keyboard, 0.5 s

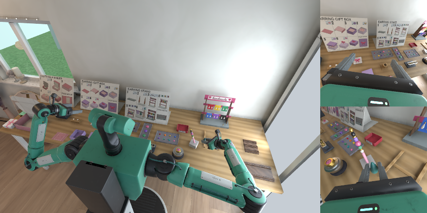R 322 996 759, -50 57 66, 80 0 60, 25. L -606 728 842, 47 53 70, 83 0 -56, 110. Base. Camera 1096, -1 65 76, 100 2 0

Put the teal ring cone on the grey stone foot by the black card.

R> d87 r1 w75 e8 x4
